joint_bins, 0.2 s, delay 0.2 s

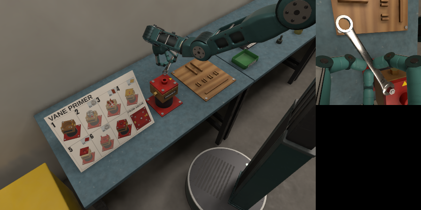R joints 4 40 48 -40 -80 -136, 542 -131 157, -37 -18 -91, -60 80 9, 12, tips 0 -12 135, 15 9 137, -12 7 135. Torso joints 832. Base. Camera 96 670 950, 34 -52 -78, -85 -53 -2

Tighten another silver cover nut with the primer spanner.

128 130 123 127 125 133 0 128 128 128 128 128 128 128 128 128 128 128 128 128
